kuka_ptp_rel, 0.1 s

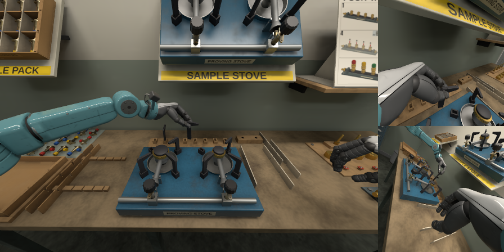R joints 109 106 -77 118 128 -63 -38, 408 -385 181, 17 19 -97, 65 72 26, 22, tips 15 28 124, 21 65 125, 4 66 126. L joints 107 35 -88 90 96 -33 57, 624 3 184, -14 -75 -65, -97 22 -5, 4, tips 15 -37 125, 22 -54 126, 4 -56 126. Torso joints 184. Base. Head 0 33. Camera 212 0 437, 84 0 -54, 0 -100 0

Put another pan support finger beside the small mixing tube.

R: GRIP(22.9)
L: PTP_REL {A1 -2.58, A2 -3.01, A3 3.82, A4 -5.09, A5 6.00, A6 -4.78, A7 -10.76}
L: GRIP(0.0)
